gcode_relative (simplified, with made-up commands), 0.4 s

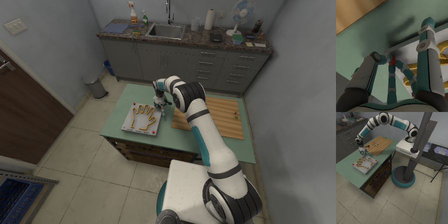R 622 391 890, 4 2 -100, -19 98 2, 11, tips 0 -13 146, 96 -31 143, 8 12 146, -8 11 146, -89 -29 145. Base. Head 12 54. Camera 15 204 1699, 57 11 -81, 20 -98 0

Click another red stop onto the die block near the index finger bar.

G91 G1 X-0.8 Y-0.1 Z-1.9 A0.0 B0.0 C0.0 S0.5
